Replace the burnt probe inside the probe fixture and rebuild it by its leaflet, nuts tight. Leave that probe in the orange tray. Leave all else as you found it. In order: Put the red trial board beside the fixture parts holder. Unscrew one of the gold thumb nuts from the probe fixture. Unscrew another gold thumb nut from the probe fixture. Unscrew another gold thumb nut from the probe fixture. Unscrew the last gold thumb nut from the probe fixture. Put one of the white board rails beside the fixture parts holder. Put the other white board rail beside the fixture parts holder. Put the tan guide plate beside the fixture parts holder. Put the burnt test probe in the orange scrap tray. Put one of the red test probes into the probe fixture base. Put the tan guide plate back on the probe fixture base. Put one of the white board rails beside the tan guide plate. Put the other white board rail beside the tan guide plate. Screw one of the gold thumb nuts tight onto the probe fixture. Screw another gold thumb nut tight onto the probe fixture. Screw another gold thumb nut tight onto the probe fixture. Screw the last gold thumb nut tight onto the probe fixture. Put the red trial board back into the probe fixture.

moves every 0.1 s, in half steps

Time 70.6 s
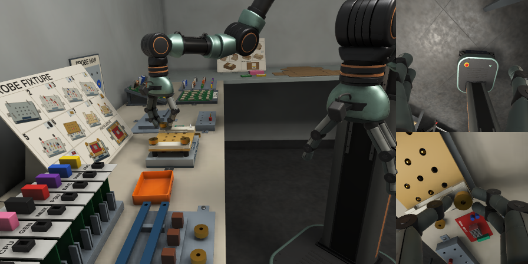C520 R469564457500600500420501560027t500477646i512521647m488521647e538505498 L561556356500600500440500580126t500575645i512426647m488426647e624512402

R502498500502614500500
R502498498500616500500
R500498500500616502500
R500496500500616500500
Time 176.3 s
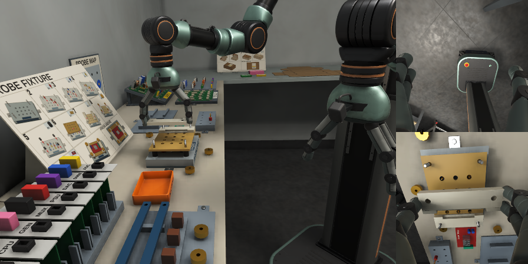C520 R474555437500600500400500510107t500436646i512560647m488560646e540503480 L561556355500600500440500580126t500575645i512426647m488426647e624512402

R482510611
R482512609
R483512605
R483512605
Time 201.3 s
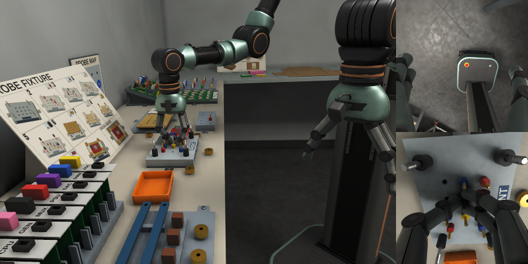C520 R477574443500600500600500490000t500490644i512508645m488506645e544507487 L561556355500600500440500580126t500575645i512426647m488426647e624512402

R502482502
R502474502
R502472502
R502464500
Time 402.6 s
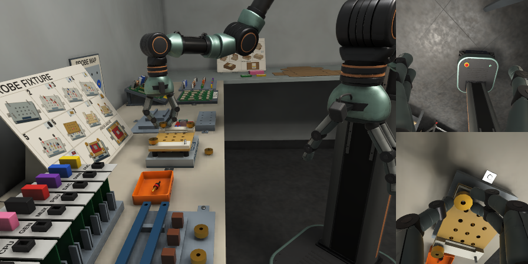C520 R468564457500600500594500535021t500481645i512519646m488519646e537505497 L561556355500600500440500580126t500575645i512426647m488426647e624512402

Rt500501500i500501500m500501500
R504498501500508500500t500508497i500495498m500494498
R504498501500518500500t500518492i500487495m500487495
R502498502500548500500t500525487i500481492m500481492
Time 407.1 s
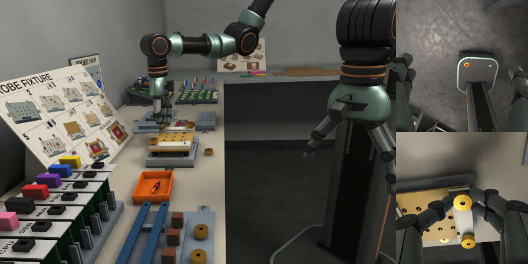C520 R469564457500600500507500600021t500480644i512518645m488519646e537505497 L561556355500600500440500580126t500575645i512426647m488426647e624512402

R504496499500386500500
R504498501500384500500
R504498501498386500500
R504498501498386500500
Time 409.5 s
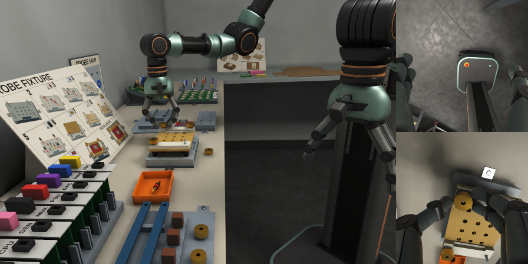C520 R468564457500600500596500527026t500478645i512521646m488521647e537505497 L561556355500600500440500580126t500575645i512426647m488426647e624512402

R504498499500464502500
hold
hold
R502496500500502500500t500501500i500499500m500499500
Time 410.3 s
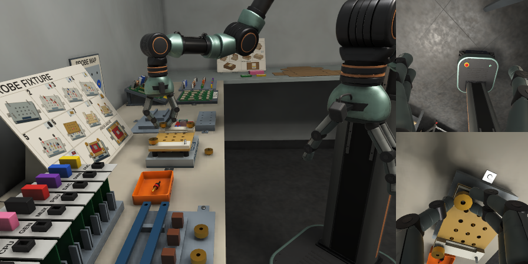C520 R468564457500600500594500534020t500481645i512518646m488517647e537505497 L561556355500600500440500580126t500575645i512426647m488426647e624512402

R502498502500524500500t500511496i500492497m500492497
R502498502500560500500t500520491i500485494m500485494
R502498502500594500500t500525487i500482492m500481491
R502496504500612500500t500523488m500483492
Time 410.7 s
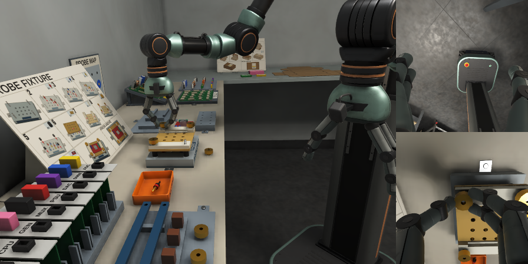C520 R468564457500600500599500483015t500483644i512516646m488515646e537505497 L561556355500600500440500580126t500575645i512426647m488426647e624512402

R504496503500616500500t500524488i500481492m500482492
R504496503500616500500m500482493
R504496501500616500500t500523489
R504496501500616500500
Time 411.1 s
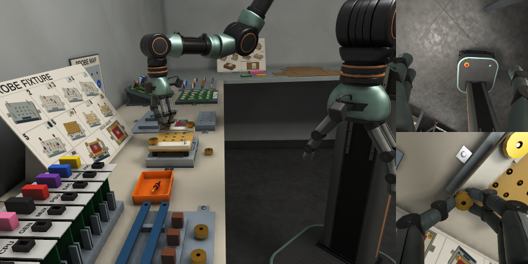C520 R468564457500600500561500421015t500484644i512516645m488515646e537505498 L561556355500600500440500580126t500575645i512426647m488426647e624512402

R504496501500616500500
R504496501500616500500
R504496499500614500500
R504496499500616500500
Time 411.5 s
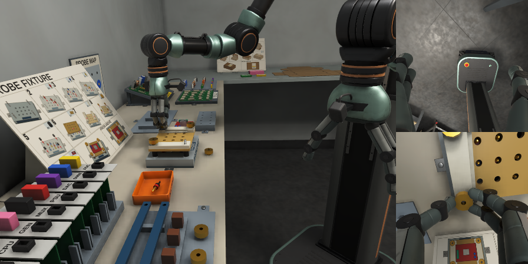C520 R469564457500600500471500404015t500484644i512516645m488515646e537505498 L561556355500600500440500580126t500575645i512426647m488426647e624512402

R504496499500618500500
R504496499500616500500
R504496499500618500500
R504496499502618500500
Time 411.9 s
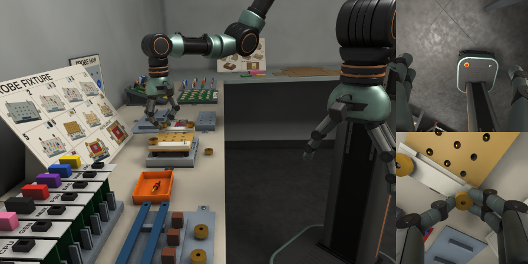C520 R469564457500600500409500459015t500484644i512516645m488515646e538505498 L561556355500600500440500580126t500575645i512426647m488426647e624512402

R502496500502614500500
R502496500500616500500
R502496500500616502500
R502496500500616500500
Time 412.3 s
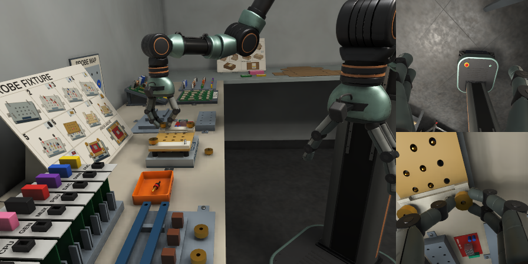C520 R469564457500600500409500541015t500484644i512516645m488515646e538505498 L561556355500600500440500580126t500575645i512426647m488426647e624512402

R502496500500616500500
R500496500500616500500
R500496500500616500500
R500496500500618500500
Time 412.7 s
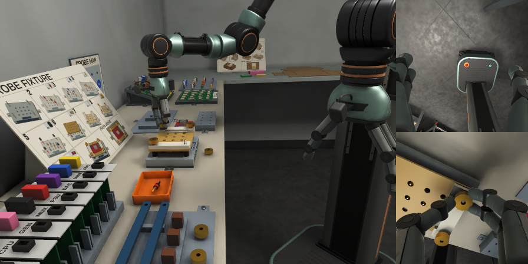C520 R469564456500600500471500596015t500484644i512516645m488515646e538505497 L561556355500600500440500580126t500575645i512426647m488426647e624512402

R500496502500614500500
R500496502500614502500
R500496502500616502500
R500496502500614500500
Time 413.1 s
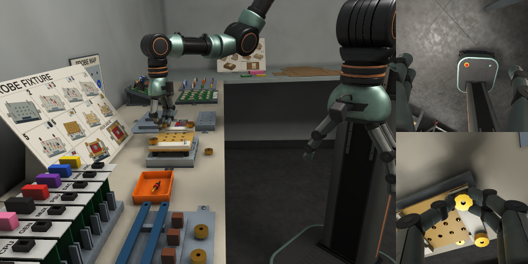C520 R468564456500600500542500591015t500484644i512516645m488515646e537505497 L561556355500600500440500580126t500575645i512426647m488426647e624512402

R502496502500584500500
R502496502500538500500
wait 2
Rt500516494i500488496m500488496
Rt500504499i500497499m500497499
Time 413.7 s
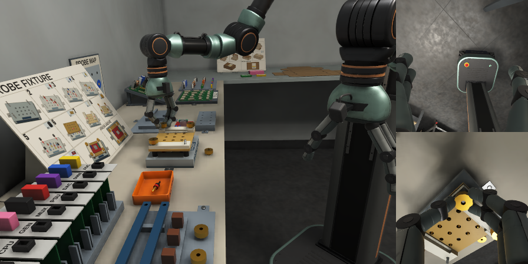C520 R468564457500600500573500569016t500483645i512516646m488515646e537505497 L561556355500600500440500580126t500575645i512426647m488426647e624512402

Rt500499500i500501500m500501500
R502496502500496500500t500498500i500502500m500502500
R502498502500488500500t500498500i500502500m500503500
R502498500500476500500
R504498499500440500500t500499499
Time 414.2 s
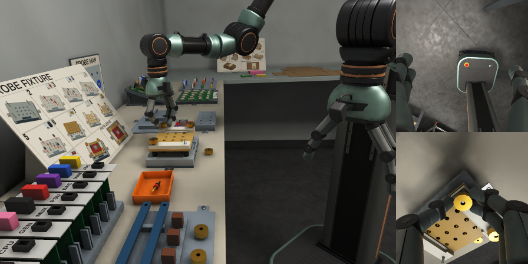C520 R468564457500600500566500575021t500480645i512519646m488518646e537505497 L561556355500600500440500580126t500575645i512426647m488426647e624512402

R504498499500406500500t500500499
R504498499500390500500
R504498499498386500500
R506498499498384500500t500501500
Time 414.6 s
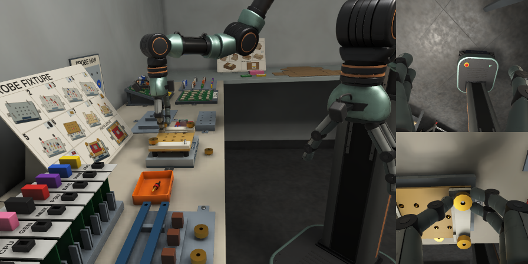C520 R469564456500600500497500600022t500480644i512519646m488519646e537505497 L561556355500600500440500580126t500575645i512426647m488426647e624512402

R504498501500384502500t500500501m500502500
R504496501500386502500t500499501i500501500
R504496501500386500500
R504498501500386500500t500499500
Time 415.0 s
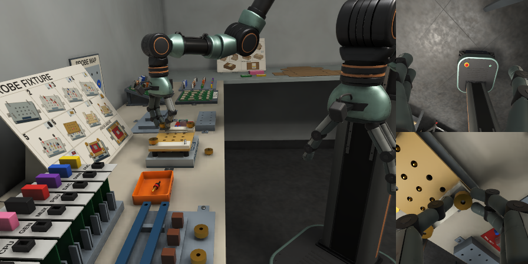C520 R469564457500600500423500564024t500479645i512520646m488520646e538505498 L561556355500600500440500580126t500575645i512426647m488426647e624512402

R502498502500384500500t500499500i500501500m500501500
R502498502500382500500i500501500
R502496504500384500500t500499500
R502496504500384500500i500501500
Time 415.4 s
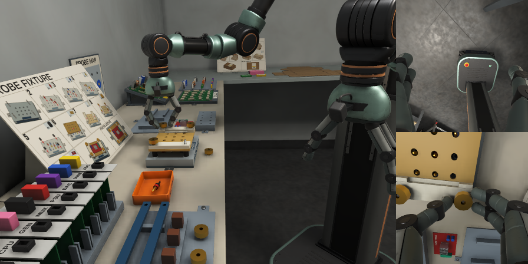C520 R469564457500600500401500483025t500478645i512520646m488521646e538505498 L561556355500600500440500580126t500575645i512426647m488426647e624512402

R502498502500386500500
R502498502500384500500
R500498500500384500500
R500498500500384500500
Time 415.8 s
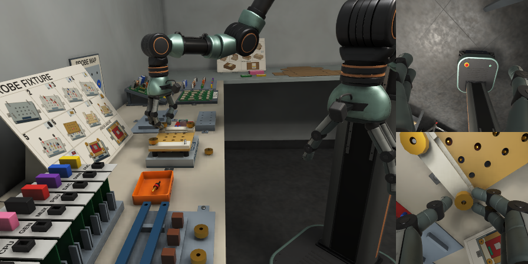C520 R469564457500600500446500416026t500478645i512521646m488521646e538505498 L561556355500600500440500580126t500575645i512426647m488426647e624512402

R500498500500384502500
R500496502500386502500
R502496502500384500500
R502498500500382500500
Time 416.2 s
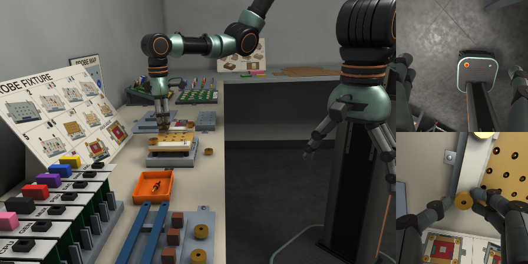C520 R469564457500600500528500404026t500478645i512521646m488521646e538505498 L561556355500600500440500580126t500575645i512426647m488426647e624512402

R500498500500384500500
R500498498500386500500
R502496498500386500500
R504498498500386500500
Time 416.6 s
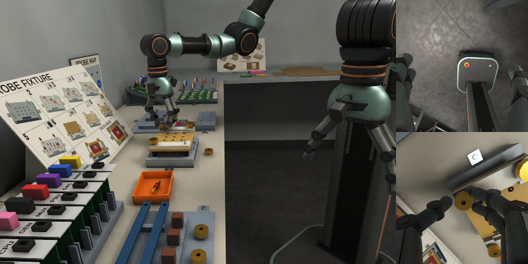C520 R468564457500600500586500449026t500478645i512521646m488521646e537505498 L561556355500600500440500580126t500575645i512426647m488426647e624512402

R502498500500386500500
R502498500500384502500
R502496500500418502500
R504498499500464500500
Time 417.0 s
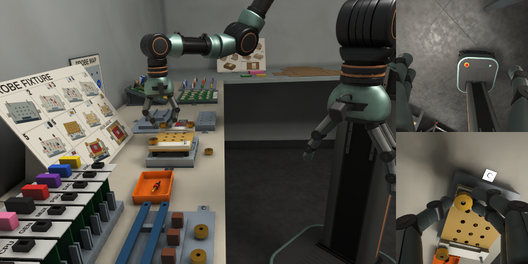C520 R468564457500600500595500532026t500478645i512521646m488521646e537505497 L561556355500600500440500580126t500575645i512426647m488426647e624512402

hold
R502498500500500500500
hold
Rt500501500i500499500m500499500
Rt500504500i500496500m500496500
hold
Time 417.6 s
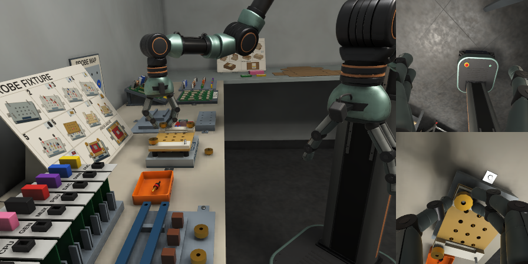C520 R468564457500600500594500535024t500479645i512520646m488520646e537505497 L561556355500600500440500580126t500575645i512426647m488426647e624512402

Rt500504500i500496500m500496500
R504498501500502500500t500501500i500501500m500499500
R502498502500508500500t500507497i500495498m500494498
R502498502500518500500t500511496i500493498m500492497
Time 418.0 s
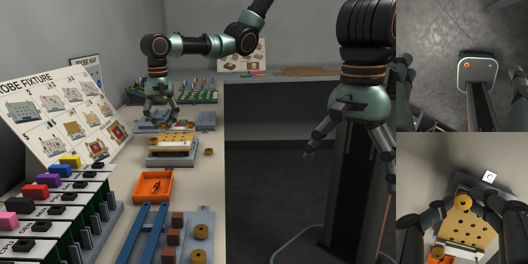C520 R468564457500600500595500532019t500481645i512518646m488518646e537505497 L561556355500600500440500580126t500575645i512426647m488426647e624512402

R502496502500548500500t500511496m500492497
R502496502500586500500t500512496i500492498m500490497
R502496502500608500500t500515494i500489496m500488496
R504496501500614500500t500516493m500487495
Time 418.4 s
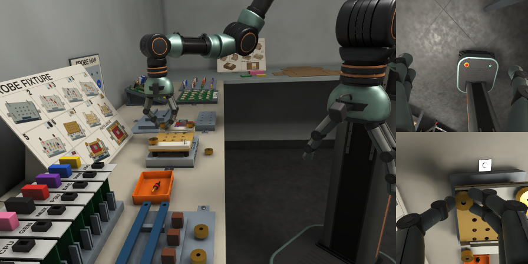C520 R468564457500600500598500479015t500484645i512516646m488516646e537505497 L561556355500600500440500580126t500575645i512426647m488426647e624512402

R504496501500618500500t500516493i500488495m500487495
R504496501500616500500i500488496
R504496501500614500500m500488496
R504496501500616500500
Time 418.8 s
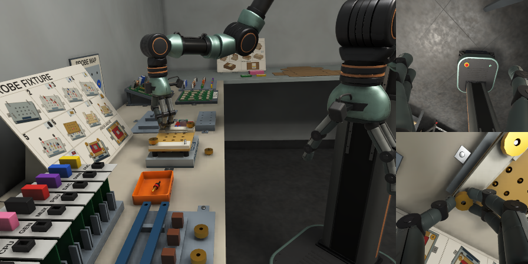C520 R468564457500600500548500413015t500484645i512515646m488516646e537505498 L561556355500600500440500580126t500575645i512426647m488426647e624512402

R504496501500616500500
R504496499500614500500t500515494i500489496
R504496499500614500500t500514494i500490496m500489496
R504496499500618500500
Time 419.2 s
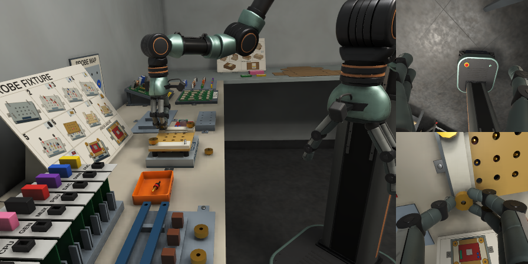C520 R469564457500600500477500403015t500484645i512515646m488516646e538505498 L561556355500600500440500580126t500575645i512426647m488426647e624512402

R504496499500616500500t500513495m500490497
R504496499500616500500
R504498499502614500500
R502498500502618500500
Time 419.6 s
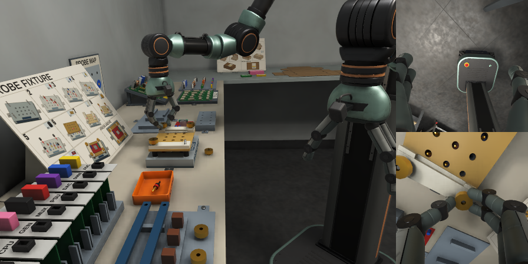C520 R469564457500600500407500462015t500484645i512515646m488516646e538505498 L561556355500600500440500580126t500575645i512426647m488426647e624512402

R502498500500616500500t500512496i500491497m500491497
R502498500500614502500
R502498500500616500500t500511495i500492497m500492497
R502498500500614500500t500511495
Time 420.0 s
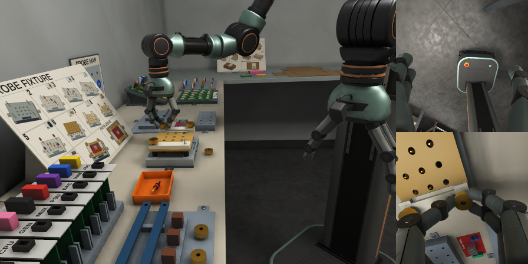C520 R469564457500600500411500545015t500483645i512515646m488516646e538505497 L561556355500600500440500580126t500575645i512426647m488426647e624512402

R502498500500616500500t500510496i500493498m500493498
R500496500500614500500
R500496500500616500500t500511496i500492497m500492497
R500498502500616500500
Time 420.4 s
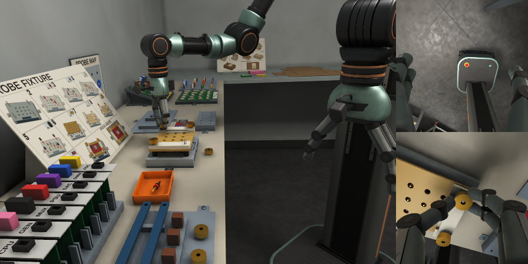C520 R469564456500600500465500593015t500483645i512515646m488516646e537505497 L561556355500600500440500580126t500575645i512426647m488426647e624512402

R502498502500616502500
R502498502500616502500
R500498502500616500500
R500498502500596500500
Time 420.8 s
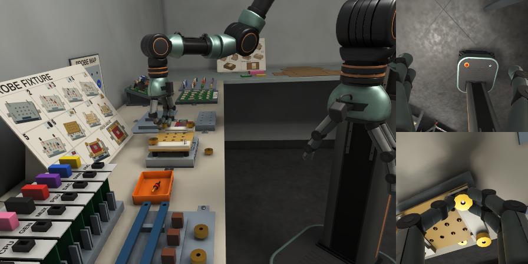C520 R468564457500600500555500583015t500483645i512515646m488515646e537505497 L561556355500600500440500580126t500575645i512426647m488426647e624512402

R502496502500552500500
hold
hold
Rt500509497i500494498m500494498
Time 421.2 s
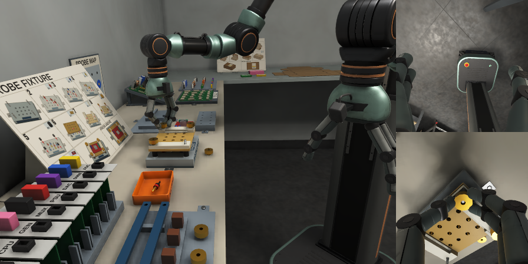C520 R468564457500600500573500569015t500483645i512515646m488515646e537505497 L561556355500600500440500580126t500575645i512426647m488426647e624512402

Rt500503499i500498499m500498499
Rt500499500i500501500m500501500
R502498502500494500500t500498500i500502500m500502500
R502498500500470500500t500497500i500503500m500503500
R502498500500442500500t500497500i500503500m500503500
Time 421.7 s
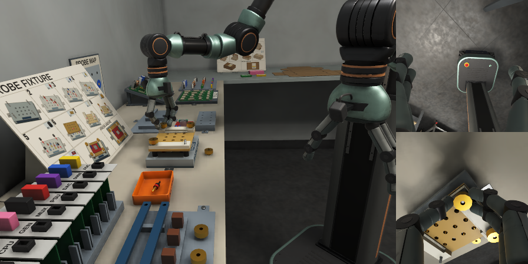C520 R468564457500600500561500579021t500480645i512517646m488518646e537505497 L561556355500600500440500580126t500575645i512426647m488426647e624512402

R504498499500414500500
R504498499500396500500
R504498499500386500500i500502500m500502500
R504496499500386500500
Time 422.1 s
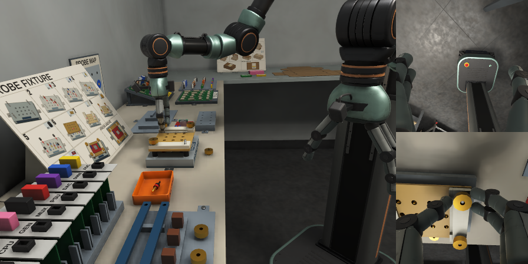C520 R469564457500600500490500600025t500478645i512520646m488520646e537505497 L561556355500600500440500580126t500575645i512426647m488426647e624512402

R504496499500386500500t500499500i500502501
R504498501500384500500
R504498501500386500500
R504498501498386500500
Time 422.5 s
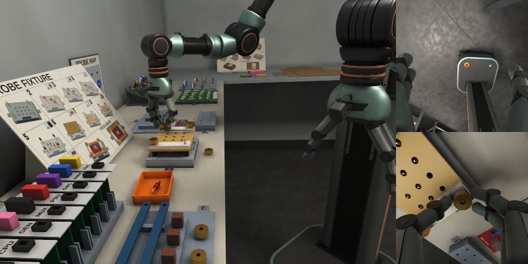C520 R469564457500600500419500559027t500477645i512521647m488521646e538505497 L561556355500600500440500580126t500575645i512426647m488426647e624512402

R504498501498384500500
R502498504500384500500
R502496502500384500500
R502496502500386500500
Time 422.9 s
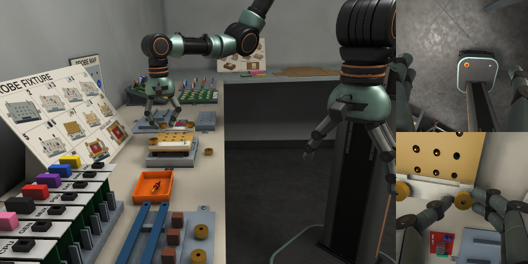C520 R469564457500600500403500478027t500477645i512521647m488521646e538505498 L561556355500600500440500580126t500575645i512426647m488426647e624512402

R500498502500384502500
R500498502500384502500
R502498502500384500500
R502498502500384500500
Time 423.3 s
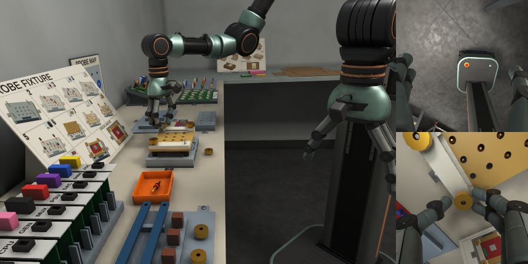C520 R469564457500600500453500412027t500477645i512521647m488521646e538505498 L561556355500600500440500580126t500575645i512426647m488426647e624512402

R500498502500386500500
R500496500500386500500
R500496500500386500500
R502498500500386500500
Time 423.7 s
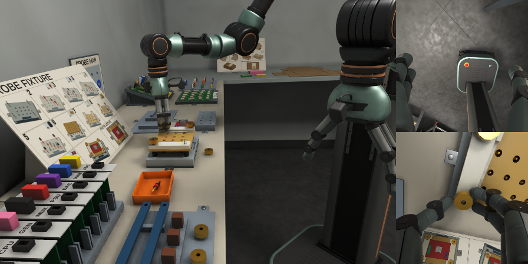C520 R468564457500600500534500406027t500477645i512521647m488521646e537505498 L561556355500600500440500580126t500575645i512426647m488426647e624512402

R502498500500382502500
R502498500500386502500
R502498500500392500500
R502496500500428500500
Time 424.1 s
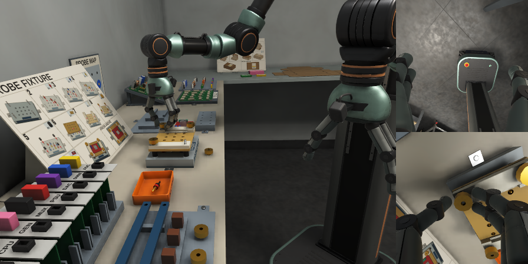C520 R468564457500600500591500459027t500477645i512521647m488521646e537505498 L561556355500600500440500580126t500575645i512426647m488426647e624512402

R502496500500470500500
R502498500
hold
Rt500503500i500496500m500497500
Rt500505500i500494500m500496500
